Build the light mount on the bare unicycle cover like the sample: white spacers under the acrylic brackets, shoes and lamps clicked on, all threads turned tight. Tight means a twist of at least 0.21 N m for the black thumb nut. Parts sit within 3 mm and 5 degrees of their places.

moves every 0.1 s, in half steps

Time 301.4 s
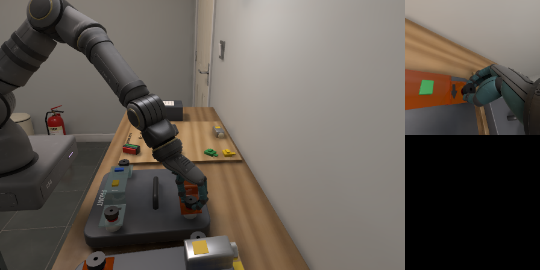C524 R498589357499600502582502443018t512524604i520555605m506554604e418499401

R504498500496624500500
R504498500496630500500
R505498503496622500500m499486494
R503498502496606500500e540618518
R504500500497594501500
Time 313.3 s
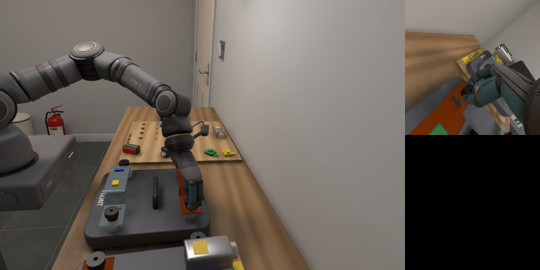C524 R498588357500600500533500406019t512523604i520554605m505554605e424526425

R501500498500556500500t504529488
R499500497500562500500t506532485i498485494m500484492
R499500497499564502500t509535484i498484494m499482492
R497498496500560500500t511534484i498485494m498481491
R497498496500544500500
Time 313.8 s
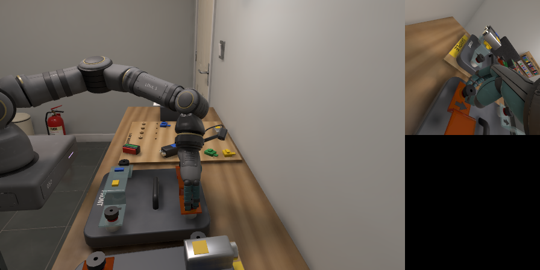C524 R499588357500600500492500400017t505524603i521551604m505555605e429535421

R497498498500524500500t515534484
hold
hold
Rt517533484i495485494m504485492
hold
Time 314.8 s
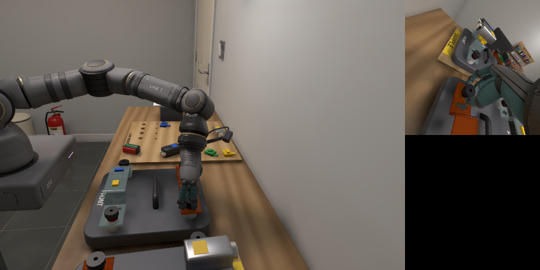C524 R498589357500600500482500402019t503522604i523553605m501553605e431536420

Rt501498500i500503500m499503500
R501488498t505492500i499509500m501510500
R501466498t508485501i499514501m502515501
R499444497t508486501i498514501m502514501
R498434499t505492500m503508500
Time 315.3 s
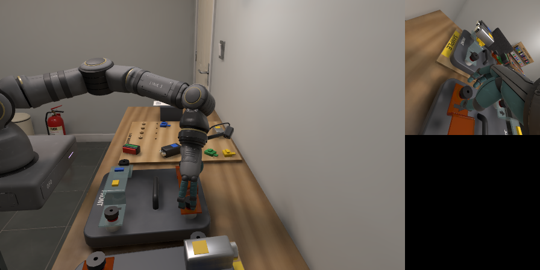C524 R498585357500600500482500402045t510509604i522567605m502568605e430534419

R500442500t502498500m503503500e497482496
R500464500m503501500
Ri499501500
hold
hold
B500501500
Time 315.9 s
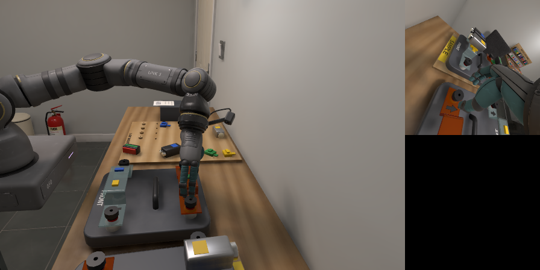C524 R498577357500600500482500402051t512507604i520571606m505571606e430532419

B500506500
B500517500
B500530500
B500542500
B500552500
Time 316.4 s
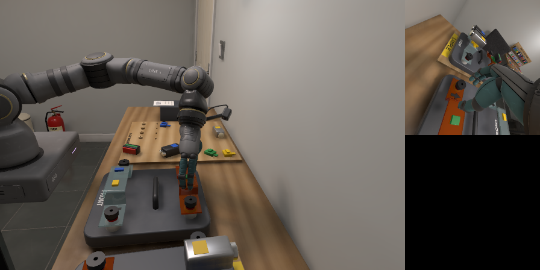C524 R497577367500600500482500402051t512507604i520571606m505571606e429532429

B500560500
B500566500
B499570500
B499571500
B500569500
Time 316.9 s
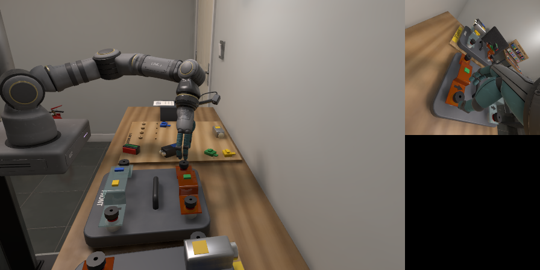C524 R492577400500600500482500402051t512507604i520571606m505571606e424532462

B500565499
B500558499
B500550500
B500539500
B500528500
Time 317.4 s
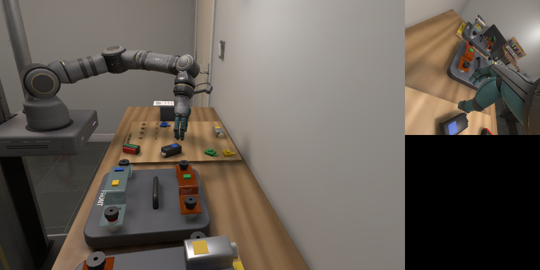C524 R488577428500600500482500402051t512507604i520571606m505571606e420532489

B500515500
hold
hold
hold
hold
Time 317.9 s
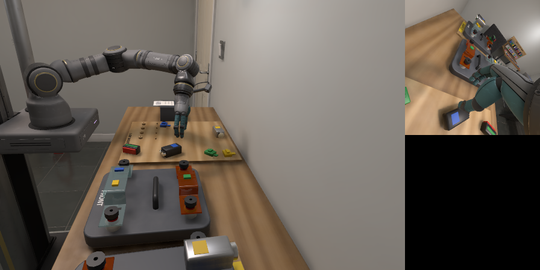C524 R488577431500600500482500402051t512507604i520571606m505571606e419532493

hold
hold
R499500502
R493500517
R484498541500498500500
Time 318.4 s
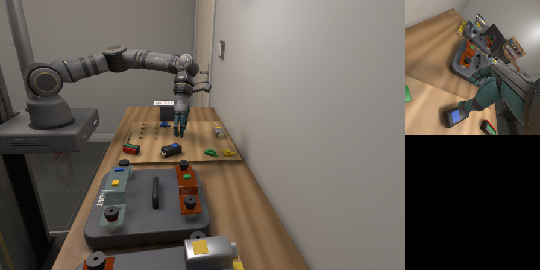C524 R487577432500600500482500402051t512507604i520571606m505571606e419532493

R471498580500496500500
R459500615
R450506639500496500500e423500585
R446512651500494500500e417506582
R444522654502494501500e412510575
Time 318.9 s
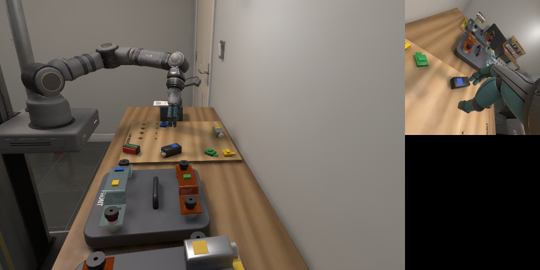C524 R478578458501600500485500401051t512507604i520571606m505571606e407531508

R444530654501494503500e416514563
R445538652501494503500e420518554
R445544652e425522545
R446548651502494501500e428524538
R449550645
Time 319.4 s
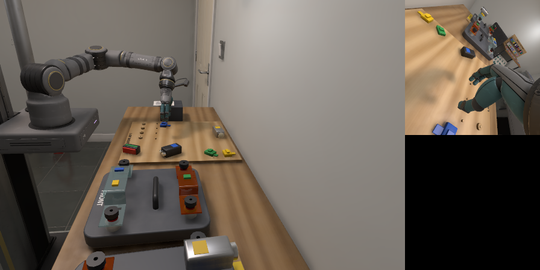C524 R467587490500600500490500401051t512507604i520571606m505571606e390535519

R457548618502494501500
R468546585
R483532548
hold
R500506504500500500500
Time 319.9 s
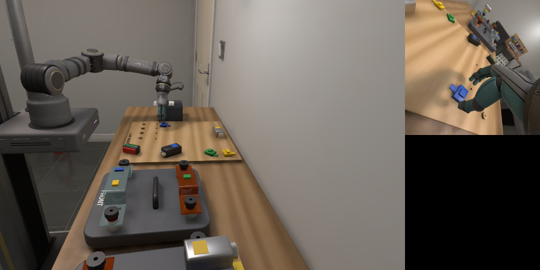C524 R461594504500600500492500400051t512507604i520571606m505571606e383538522

hold
hold
R501498498
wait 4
R502512497t500504501i500496500m500496500
R502526497
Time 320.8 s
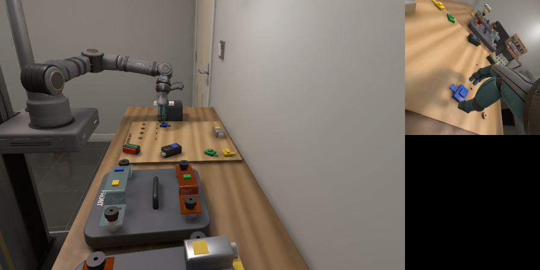C524 R461594504500600500492500400051t512507604i520571606m505571606e383538522

R502534497t500502500i500501499m500499499
R501532498t501511499i500497500m500496499
R501520498t500501500i500499500m500499500
R501510498t501509499i500494500m500495500
Rt500496500i500499500m500501500
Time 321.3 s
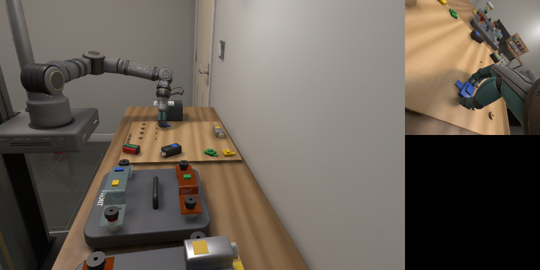C524 R461600504500600500492500400038t513515604i520567605m505566605e384541522

Ri500501500
Ri500502500
hold
R499500497t500505500i500495500m500496500
R499502497
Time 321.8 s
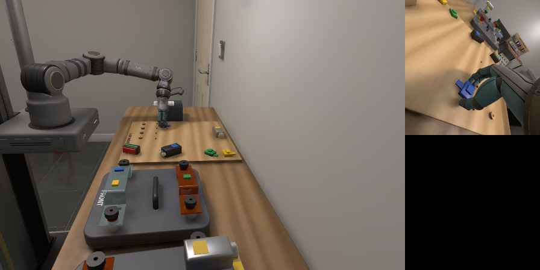C524 R461600504500600500492500400038t513514604i520565605m505565605e384541522

R501504498i500495500m500496500
Rt500504500i500495500m500496500
Rt500499500i500499500m500496500
Rt500503500i500498500m500499500
Rt501510498i500496499m500498499
Rt501516497i499493499m500496499
R499496497i499493498m500495498
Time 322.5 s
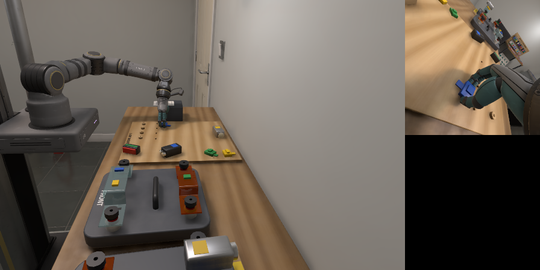C524 R461601504500600500492500400032t513517604i520561605m505562605e384541522

R499490497t501515496i499492498m500493498
R509472489500496500500t501515497i499491498
R525450472500490500500e507482495
R551440441500478500500e526480490
R581446408502466501500
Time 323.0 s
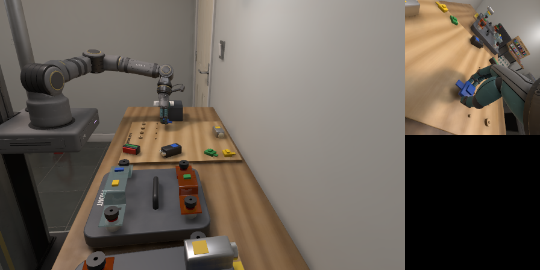C524 R465594501500600500497500400031t513518604i520561605m506562605e385538522

R603456381500456500500
R612460365500450500500
R609460362500446500500
R601458360501444498500e570460448
R591456358499444497500
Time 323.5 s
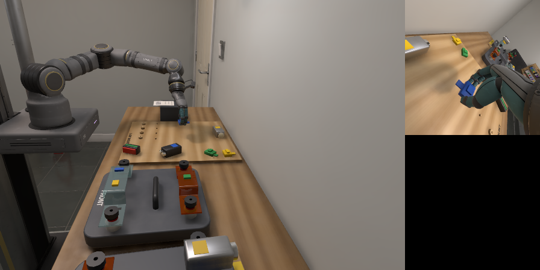C524 R486586475499600501531501405031t513518604i520561605m506562605e399531514

R579456359499446497500
R564456361499446497500
R547460363499446497500
R530462365499444497500
R512466364501444498500e522418403
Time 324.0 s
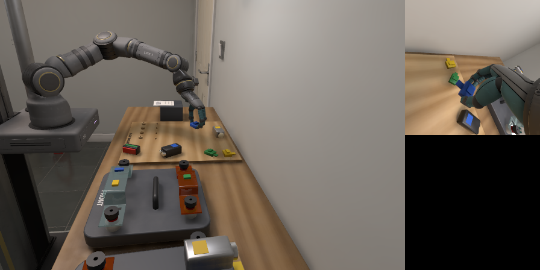C524 R499577447499600500564501424031t513518604i520561605m506562605e410518498

R494470368501446498500e510416391
R476476367500446500500e497414382
R456482370498446499500e483414371
R439484372498444499500e471422367
R422488374498444499500
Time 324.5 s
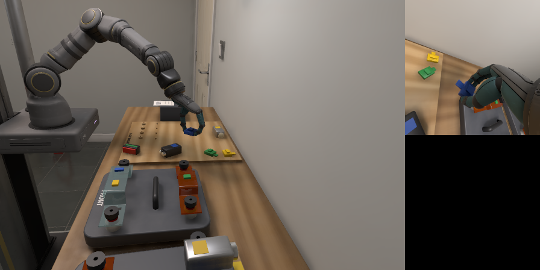C524 R493573420499600500588501453031t513518604i520561605m506562605e409501473

R409492376500444500500
R396496375500446500500
R384498376500446500500
R374502377498446499500
R368504380498446499500e484508413
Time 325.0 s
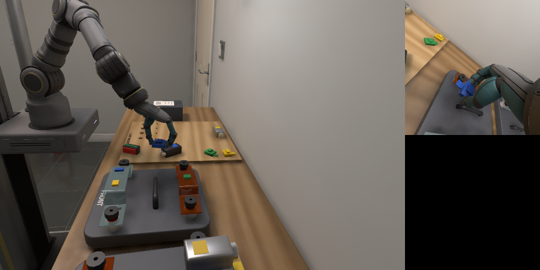C524 R472572394500600500600500490031t513518604i520561605m506562605e402494450

R379506393500452500500e493518423
R402506418500462500500e499520436
R436504446500476500500
R467502473t502515497
hold
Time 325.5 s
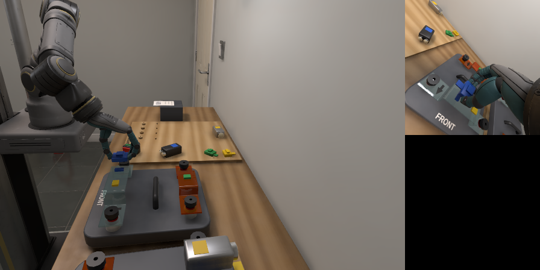C524 R453573378501600500599500516031t513518604i520561605m506561605e400497438

hold
R500500500
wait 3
R501500503
hold
hold
